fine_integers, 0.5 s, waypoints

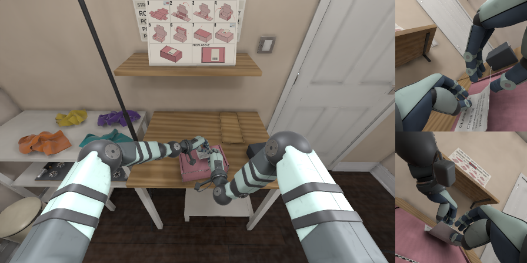R 583 -54 903, 77 19 -60, 63 -12 77, 15, tips 12 25 104, 18 53 106, 4 53 105, -10 53 102. L 649 -40 876, 20 -46 -86, -69 56 -46, 5, tips 12 -30 104, 18 -48 105, 3 -48 105, -11 -49 103. Base. Head 0 42. Camera 140 0 1457, 74 0 -67, 0 -100 0
58251,-5354,90297,17689,17245,10598,1492,1224,2534,10408,1778,5303,10553,361,5270,10547,-1018,5318,10237,64945,-4043,87637,12311,-27689,8208,547,1243,-2968,10435,1762,-4751,10493,341,-4797,10496,-1055,-4859,10257,0,0,0,16,7316

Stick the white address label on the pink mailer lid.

58189,-5338,90342,17682,17247,10596,1487,1224,2534,10508,1775,5262,10581,363,5277,10544,-1015,5319,10240,64280,-4128,86163,12299,-27694,8212,493,1243,-3068,10435,1743,-4821,10526,262,-4786,10540,-1056,-4934,10256,-2,0,0,19,7314
